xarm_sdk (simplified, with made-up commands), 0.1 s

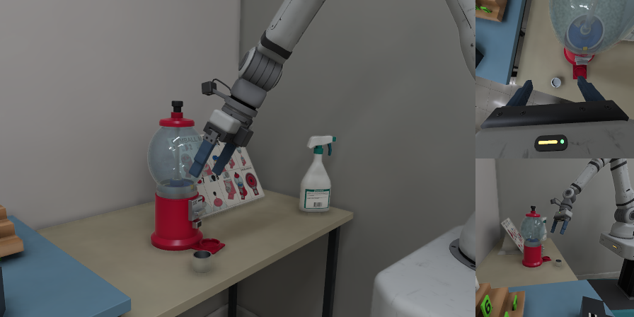R 565 133 204, 31 32 -90, 43 -89 -16, 90. Camera -30 579 372, 73 -65 -19, -66 -75 3
arm.set_servo_cartesian([565.1, 132.8, 203.8, -169.6, -24.2, 21.5])
arm.set_gripper_position(692)

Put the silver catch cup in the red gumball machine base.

arm.set_servo_cartesian([549.1, 134.6, 158.7, -175.7, -23.7, 37.9])
